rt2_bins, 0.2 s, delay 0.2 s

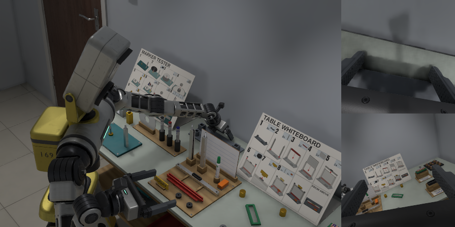R 345 -298 480, 81 58 -7, 57 -82 -10, 110. L 518 649 8, 35 41 -84, 77 -64 1, 110. Base. Camera 468 -1180 1310, -10 83 -55, 99 13 2

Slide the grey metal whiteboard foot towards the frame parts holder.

0 128 128 128 128 128 128 0 121 120 128 128 129 128 0 128 128 128
